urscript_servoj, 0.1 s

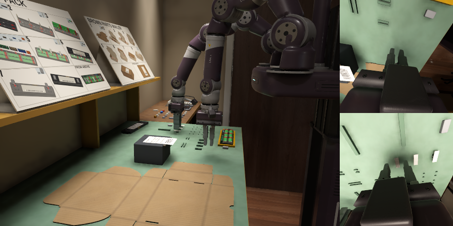R joints 6 52 47 54 0 26 -5, 490 -231 38, 1 0 -100, 0 -100 0, 39. L joints -29 25 70 80 -1 5 -60, 305 53 57, 0 0 -100, -100 1 0, 13. Torso joints 808. Base. Camera 226 1053 384, 23 -95 -21, -97 -23 1
servoj([0.0966, 0.9059, 0.8249, 0.9485, -0.0039, 0.4509, -0.0913]) # right
rq_move(149) # right
servoj([-0.5072, 0.4303, 1.2240, 1.4010, -0.0204, 0.0892, -1.0505]) # left
rq_move(220) # left
set_torso([0.808])
set_base([0.000, 0.000, 0.0000])

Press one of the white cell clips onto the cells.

servoj([0.1030, 0.9466, 0.8184, 0.9253, -0.0027, 0.4410, -0.0993]) # right
rq_move(166) # right
set_base([0.000, 0.000, -0.0001])
